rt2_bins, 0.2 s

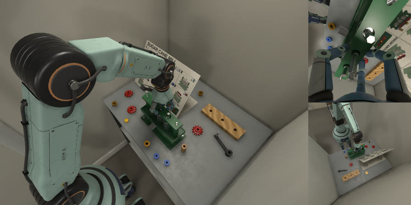R 450 76 1026, -3 -2 -100, 100 -1 -2, 39, tips 0 -38 147, 15 16 143, -15 16 143. Base. Camera 193 -245 1659, 32 48 -82, 77 -63 -7

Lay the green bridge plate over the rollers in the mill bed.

0 128 128 127 128 128 128 212 128 125 129 127 131 128 129 131 128 128 128 128
